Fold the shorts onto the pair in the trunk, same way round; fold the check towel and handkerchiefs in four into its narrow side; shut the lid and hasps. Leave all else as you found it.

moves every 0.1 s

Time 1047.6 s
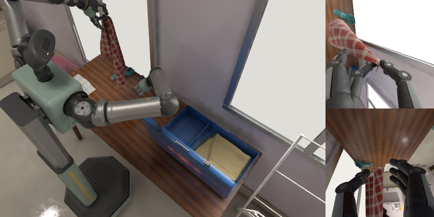C553 R465791507457582537435500424045t500468645i523531646m500531646r477531646e503706408 L420691553547570554546429554000t500508645i523423646m500493648r477422645e316647533

hold
hold
hold
hold
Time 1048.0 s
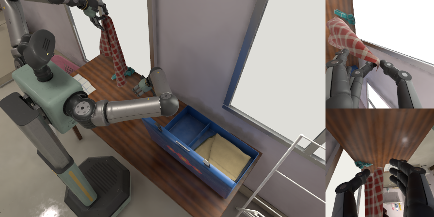C553 R465791507457582537435500424045t500468645i523531646m500531646r477531646e503706408 L420691553547570554546429554000t500508645i523423646m500493648r477422645e316647533

hold
hold
hold
hold
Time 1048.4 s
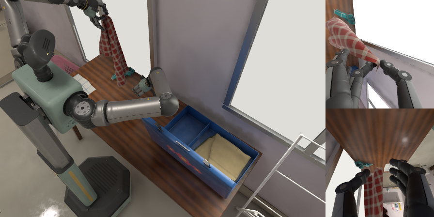C553 R465791507457582537435500424045t500468645i523531646m500531646r477531646e503706408 L420691553547570554546429554000t500508645i523423646m500493648r477422645e316647533

hold
hold
hold
hold
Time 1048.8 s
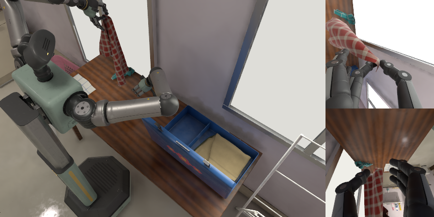C553 R465791507457582537435500424045t500468645i523531646m500531646r477531646e503706408 L420691553547570554546429554000t500508645i523423646m500493648r477422645e316647533

hold
hold
hold
hold
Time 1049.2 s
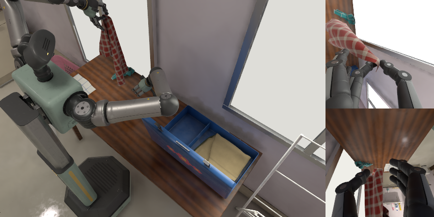C553 R465791507457582537435500424045t500468645i523531646m500531646r477531646e503706408 L420691553547570554546429554000t500508645i523423646m500493648r477422645e316647533

hold
hold
hold
hold
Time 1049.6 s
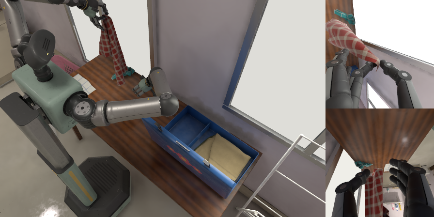C553 R465791507457582537435500424045t500468645i523531646m500531646r477531646e503706408 L420691553547570554546429554000t500508645i523423646m500493648r477422645e316647533

hold
hold
hold
hold
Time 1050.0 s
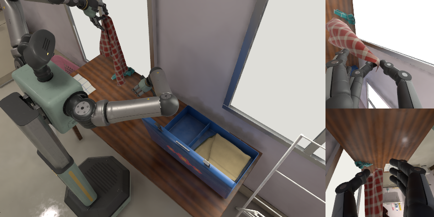C553 R465791507457582537435500424045t500468645i523531646m500531646r477531646e503706408 L420691553547570554546429554000t500508645i523423646m500493648r477422645e316647533

hold
hold
hold
Rt500497501i500504501m500503501r500504502
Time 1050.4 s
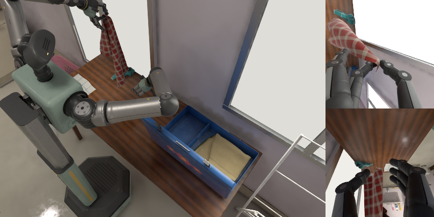C553 R465791507457582537435500424045t500468645i523531646m500531646r477531646e503706408 L420691553547570554546429554000t500508645i523423646m500493648r477422645e316647533

Rt500486504i500520503m500514503r500523503
Rt500473504i500549497m500529503r500546498
Rt500463500i500561486m500537500r500559486
Rt500467497i500550481m500531497r500549481
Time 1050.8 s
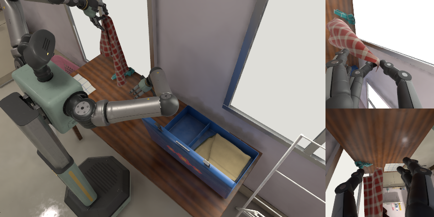C553 R465791507457582537435500424080t500452649i523562649m500550650r477562649e503706408 L420691553547570554546429554000t500508645i523423646m500493648r477422645e316647533

Rt500477495
Rt500489497i500511491m500507498r500514490
Rt500495498i500506495
Rt500498499
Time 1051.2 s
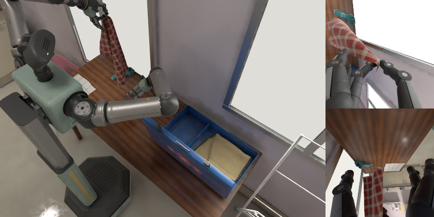C553 R465791507457582537435500424126t500426645i523601631m500574647r477602630e503706408 L420691553547570554546429554000t500508645i523423646m500493648r477422645e316647533

R498499500t500503500m500497500 L498499499500501500500
R497499501t500507500m500493500 L497499500500502500500
R496499502t500509500m500490500 L496499501500503500500
R495498503501500501500t500511499m500490499 L495499501500504500500
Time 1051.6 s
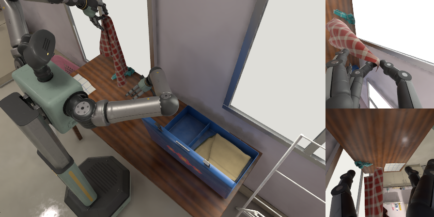C553 R464791507457582537435500424121t500430646i523603629m500568647r477603629e503706409 L420691553547571553547429553000t500508645i523423646m500493648r477422645e315648534

R493498504t500509499m500490499 L494499501500506500500
R492498505t500508499m500490499 L493499501500508500500
R491497507501500501500t500506500m500489500 L492498502500509499500
R490497508t500506500m500489500 L491498504500510499500
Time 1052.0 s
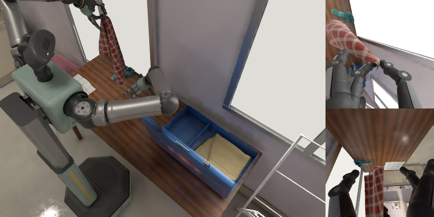C553 R462790510456581538435500424097t500441645i523603629m500556646r477603629e503707411 L418691554552571548552429548000t500508645i523423646m500493648r477422645e309653537

R489497508501500501500t500506500m500488500 L491498504500511500500
R490497507501500501500t500508500m500488500 L491499503501511500500
R490497507501500501500t500508500m500495500 L491499503501511500500
R490497507501500501500t500509500m500495500 L491498503500511500500
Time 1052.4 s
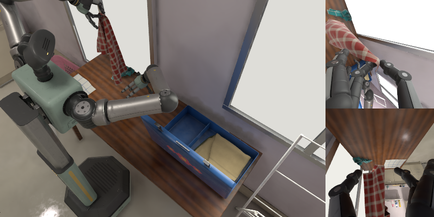C553 R457789514454580539435500424075t500448645i523603629m500541646r477603629e503707414 L414690556561570537560429537000t500508645i523423646m500493648r477422645e301659541

R490497507501500501500t500509500m500497500 L492498503500511500500
R490497508501500501500t500509500 L491499503500510500500
R489497508501500502500t500499500m500496500 L491499503500510500500
R490497507502500502500t500506500i500497502m500484498r500498502 L492498503500511500500
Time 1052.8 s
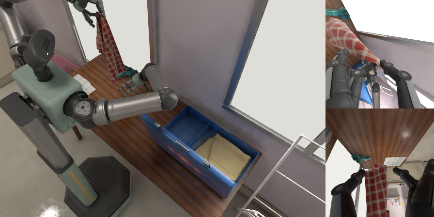C553 R452788518453578540435500424065t500456645i523603629m500539646r477603629e503708418 L411690558566570527565429527000t500508645i523423646m500493648r477422645e295666544

R490497507t500501500i500499500m500499500r500499500 L492498503500511500500e489511503
R490497507501500501500t500504500i500500499 L492498502500511500500
R490497507501500501500t500503500r500501499 L492498502500511500500
R490497507501500501500i500501500r500504496 L492499503500511500500
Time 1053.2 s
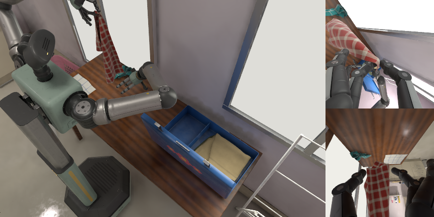C553 R449787521451577541435500424060t500458645i523601630m500535646r477599632e502709421 L408690559569570516568429517000t500508645i523423646m500493648r477422645e290671545

R490497508501500501500i500501500m500502500r500504496e499499509 L492498503501511500500
R490497507501500501500r500504496e499499508 L492498503500510500500
R490497507501500501500e499500508 L493499502500510500500
R490497507501500502500e499502508 L493499502500511500500
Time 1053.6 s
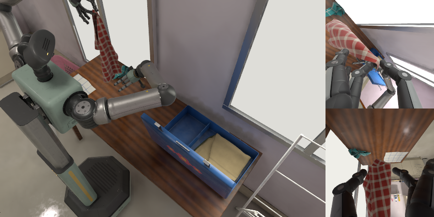C553 R444786525450575542435500424060t500460645i523602630m500538646r477599632e501709425 L405689561571570504570429504000t500508645i523423646m500493648r477422645e288675546

R491497507502500502500i500501499e498503508 L493498502500511500500
R491498507 L493498502500511500500
R490497507501500501500 L493499502501511500500
R490497507501500501500 L492499503501511500500
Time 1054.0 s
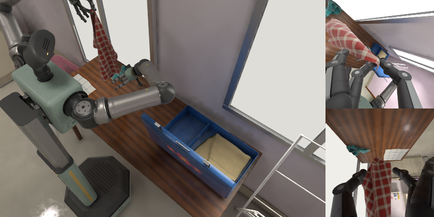C553 R439785529448574544435500424060t500460645i523602630m500538646r477599632e500710428 L402689562571570491570429492000t500508645i523423646m500493648r477422645e287676547

R491497507501500501500 L493498503500510500500
R490497507501500501500 L494498502500510500500
R491497506501500501500 L494499501500510500500
R492497505501500501500 L494499501500509501500
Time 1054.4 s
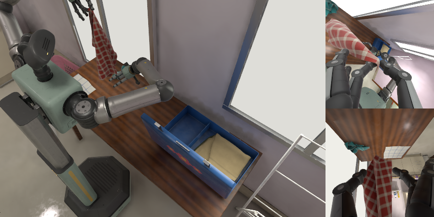C553 R436784533447572544435500424060t500460645i523602630m500538646r477599632e499710432 L399689564569570480567429481000t500508645i523423646m500493648r477422645e288676547

R493498504501500501500 L495498500501508501500
R495498503501500501500 L496498500500507500500
R496498502 L497499500500505500500
R497498501 L498499499500503500500
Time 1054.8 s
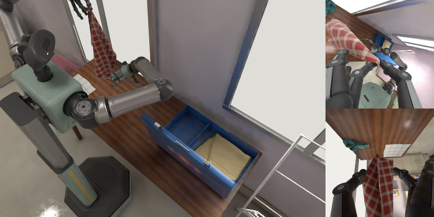C553 R433783535446571545435500424060t500460645i523602630m500538646r477599632e499711434 L397688565566570473565429474000t500508645i523423646m500493648r477422645e290674547

L499499498500502500500
hold
L500499498
hold
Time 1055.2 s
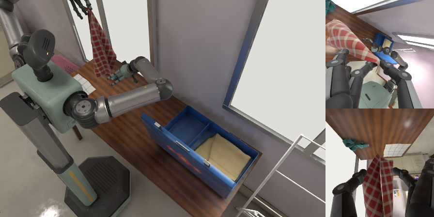C553 R433783535446571545435500424060t500460645i523602630m500538646r477599632e499711434 L397688565565570472565429473000t500508645i523423646m500493648r477422645e291673547

R500500499
hold
hold
R500499498 L501498496
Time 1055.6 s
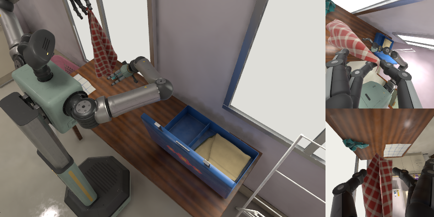C553 R433783535446571545435500424060t500460645i523602630m500538646r477599632e499711434 L397688565565570472565429473000t500508645i523423646m500493648r477422645e291673547

hold
hold
hold
hold
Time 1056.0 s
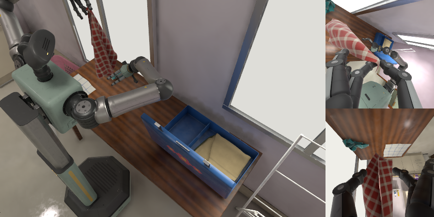C553 R433783535446571545435500424060t500460645i523602630m500538646r477599632e499711434 L397688564565570472565429473000t500508645i523423646m500493648r477422645e291673547

hold
hold
hold
hold
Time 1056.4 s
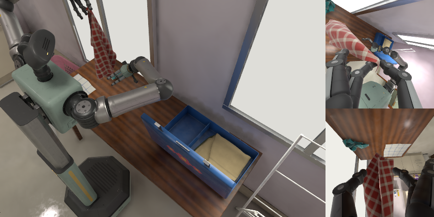C553 R433783535446571545435500424060t500460645i523602630m500538646r477599632e499711434 L397688564565570472565429473000t500508645i523423646m500493648r477422645e291673547

hold
hold
R500500498
hold
hold
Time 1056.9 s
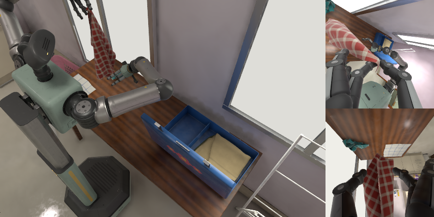C553 R433784535446571545435500424060t500460645i523602630m500538646r477599632e499711434 L397688564565570472565429473000t500508645i523423646m500493648r477422645e291673547

hold
hold
hold
hold
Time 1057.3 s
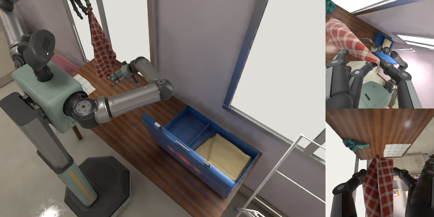C553 R433784535446571545435500424060t500460645i523602630m500538646r477599632e499711434 L397688564565570472565429473000t500508645i523423646m500493648r477422645e291673547

hold
hold
hold
hold
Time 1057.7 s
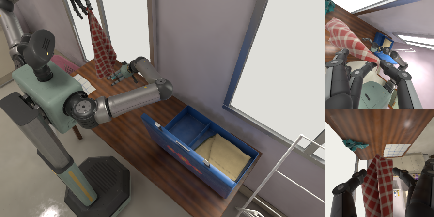C553 R433784535446571545435500424060t500460645i523602630m500538646r477599632e499711434 L397688564565570472565429473000t500508645i523423646m500493648r477422645e291673547

hold
hold
hold
hold
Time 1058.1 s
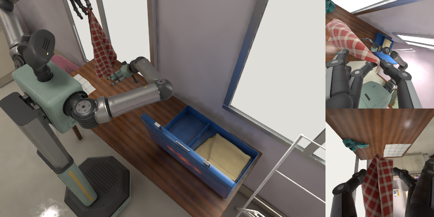C553 R433784535446571545435500424060t500460645i523602630m500538646r477599632e499711434 L397688564565570472565429473000t500508645i523423646m500493648r477422645e291673547

hold
hold
hold
hold
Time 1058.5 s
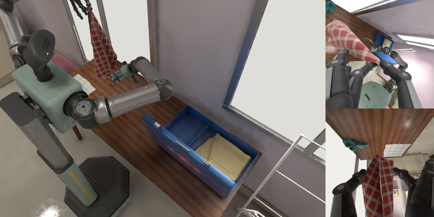C553 R433784535446571545435500424060t500460645i523602630m500538646r477599632e499711434 L397688564565570472565429473000t500508645i523423646m500493648r477422645e291673547

hold
hold
hold
hold
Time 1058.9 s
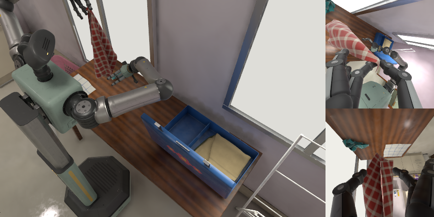C553 R433784535446571545435500424060t500460645i523602630m500538646r477599632e499711434 L397688564565570472565429473000t500508645i523423646m500493648r477422645e291673547

hold
hold
hold
hold
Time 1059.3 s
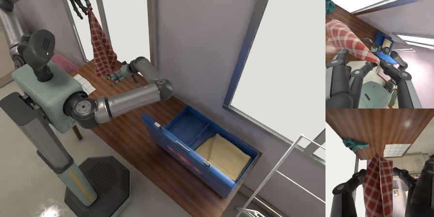C553 R433784535446571545435500424060t500460645i523602630m500538646r477599632e499711434 L397688564565570472565429473000t500508645i523423646m500493648r477422645e291673547

hold
hold
hold
hold
hold
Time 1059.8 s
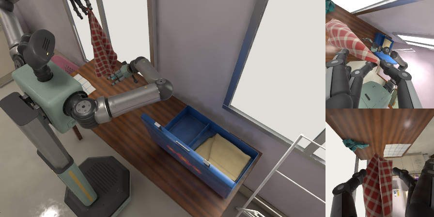C553 R433784535446571545435500424060t500460645i523602630m500538646r477599632e499711434 L397688564565570472565429473000t500508645i523423646m500493648r477422645e291673547

hold
hold
hold
hold
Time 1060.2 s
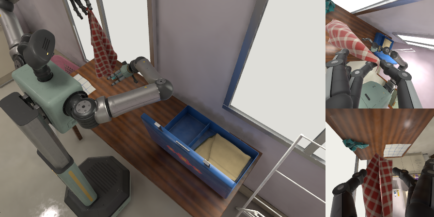C553 R433784535446571545435500424060t500460645i523602630m500538646r477599632e499711434 L397688564565570472565429473000t500508645i523423646m500493648r477422645e291673547

hold
hold
hold
hold
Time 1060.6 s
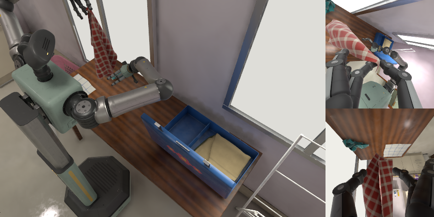C553 R433784535446571545435500424060t500460645i523602630m500538646r477599632e499711434 L397688564565570472565429473000t500508645i523423646m500493648r477422645e291673547

hold
hold
hold
hold
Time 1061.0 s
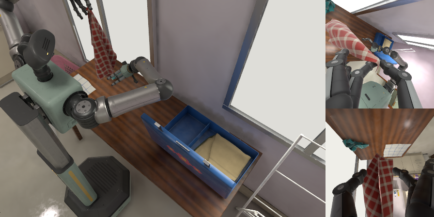C553 R433784535446571545435500424060t500460645i523602630m500538646r477599632e499711434 L397688564565570472565429473000t500508645i523423646m500493648r477422645e291673547

hold
hold
hold
hold
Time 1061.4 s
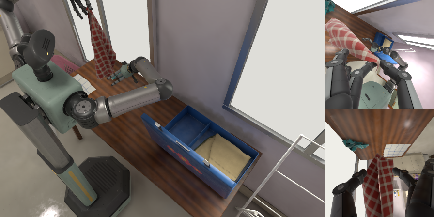C553 R433784535446571545435500424060t500460645i523602630m500538646r477599632e499711434 L397688564565570472565429473000t500508645i523423646m500493648r477422645e291673547

hold
hold
hold
hold
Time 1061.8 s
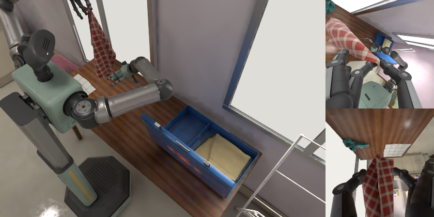C553 R433784535446571545435500424060t500460645i523602630m500538646r477599632e499711434 L397688564565570472565429473000t500508645i523423646m500493648r477422645e291673547

hold
hold
hold
hold
hold
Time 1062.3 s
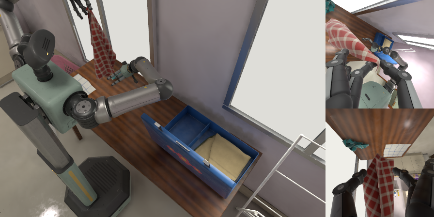C553 R433784535446571545435500424060t500460645i523602630m500538646r477599632e499711434 L397688564565570472565429473000t500508645i523423646m500493648r477422645e291673547

hold
hold
hold
hold
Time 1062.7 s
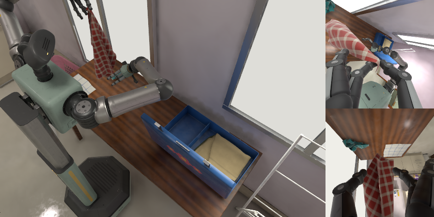C553 R433784535446571545435500424060t500460645i523602630m500538646r477599632e499711434 L397688564565570472565429473000t500508645i523423646m500493648r477422645e291673547

hold
hold
hold
hold
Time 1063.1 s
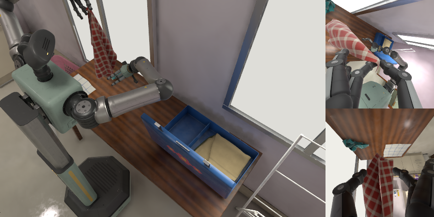C553 R433784535446571545435500424060t500460645i523602630m500538646r477599632e499711434 L397688564565570472565429473000t500508645i523423646m500493648r477422645e291673547

hold
hold
hold
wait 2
R499499500501500500500t500502499i500501499m500498500r500503497
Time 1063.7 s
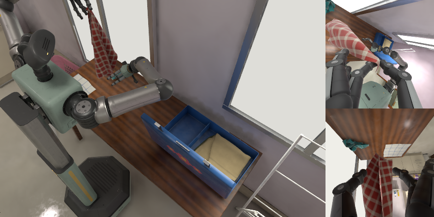C553 R433784535446571545435500424060t500460645i523602630m500538646r477599632e499711434 L397688564565570472565429473000t500508645i523423646m500493648r477422645e291673547

R497500502501500501500t500505499m500495500
R495502505t500508500
R494503507501499501500t500505500m500495500
R492504508t500505500m500495500
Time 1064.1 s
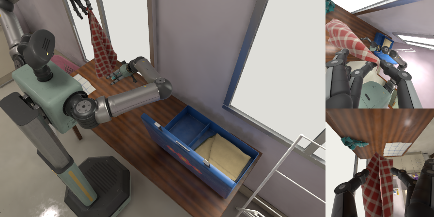C553 R430785538445570546436500423049t500466645i523601631m500533646r477599633e498713437 L397688564565570472565429473000t500508645i523423646m500493648r477422645e291673547

R491505509501499501500t500505500m500495500
R490506511501498501500t500502500m500497500
R489508512501498501500t500509498i500499500m500487497r500502498e491504518
R487509512502498501500t500502500i500502498m500498500r500504496
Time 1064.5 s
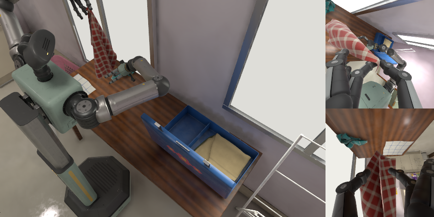C553 R426788544443568545438500421036t500471644i523599632m500525645r477598633e495715443 L397688564565570472565429473000t500508645i523423646m500493648r477422645e291673547

R487509511502498501500t500507499i500501499m500490498r500503497
R487510510501498501500t500498501i500504496m500505502r500507494
R487510509501499501500m500504501
R487511509r500504496
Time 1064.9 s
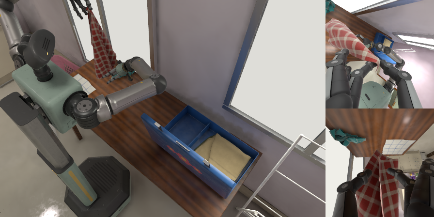C553 R420793549441567545440500420037t500472645i523599633m500526646r477602629e492719449 L397688564565570472565429473000t500508645i523423646m500493648r477422645e291673547

R488511508
R489510506r500500499
R490510506i500504496r500504497
R492509504r500504496
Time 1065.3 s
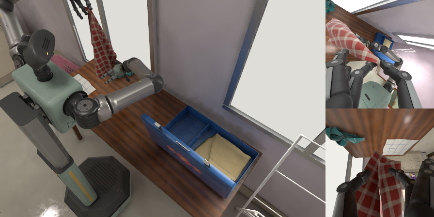C553 R415798553441567545440500420039t500471645i523598633m500527646r477599632e488723455 L397688564565570472565429473000t500508645i523423646m500493648r477422645e291673547

R494507503
R496505501r500501499
R497503500i500504496
R498501500
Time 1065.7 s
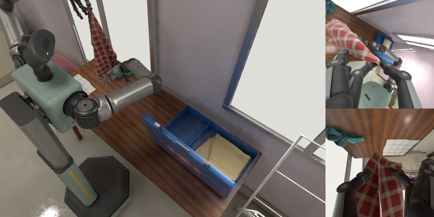C553 R413801554441567545440500420039t500471645i523598633m500528646r477603629e486725457 L397688564565570472565429473000t500508645i523423646m500493648r477422645e291673547

R499500499
hold
Ri500504496
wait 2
R501498498
Ri500504496
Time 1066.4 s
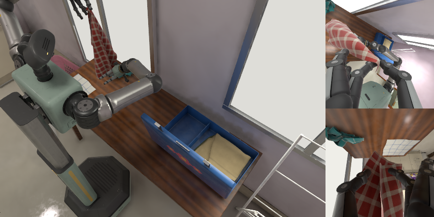C553 R413801554441567545440500420039t500471645i523597634m500528646r477603629e486725457 L397688564565570472565429473000t500508645i523423646m500493648r477422645e291673547

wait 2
Rt500504500i500505495m500497500
Rt500505500m500495500
Rt500505500
Rt500505500m500495500
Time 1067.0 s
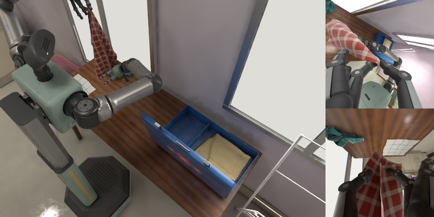C553 R413801554441567545440500420031t500475645i523598633m500523646r477603629e486725457 L397688564566570472565429473000t500508645i523423646m500493648r477422645e291673547

Rt500505500m500495500
Rt500505500m500495500
Rt500505500m500495500
Rt500505500m500495500
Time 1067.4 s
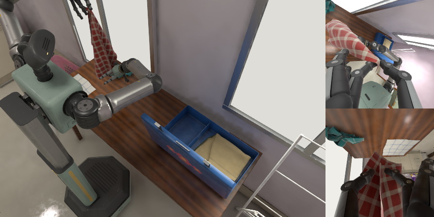C553 R413801554441567545440500420021t500479645i523598633m500518646r477603629e486725457 L397688564565570472565429473000t500508645i523423646m500493648r477422645e291673547

Rt500505500m500495500
Rt500505500m500495500
Rt500505500m500495500
Rt500505500m500495500
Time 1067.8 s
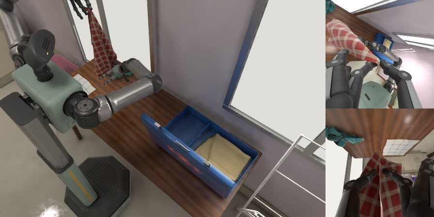C553 R413801554441567545440500420009t500485645i523598633m500512647r477603629e486725457 L397688564565570472565429473000t500508645i523423646m500493648r477422645e291673547

Rt500505500m500495500
Rt500505500m500495500
Rt500505500m500495500
Rt500505500m500495500
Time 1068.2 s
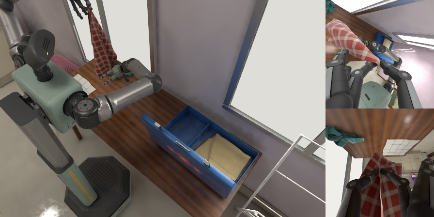C553 R413801554441567545440500420000t500490645i523598633m500508647r477603629e486725457 L397688564565570472565429473000t500508645i523423646m500493648r477422645e291673547

Rt500505500m500495500
Rt500506499m500493499
Rt500507499
Rt500506497m500491496r500499501
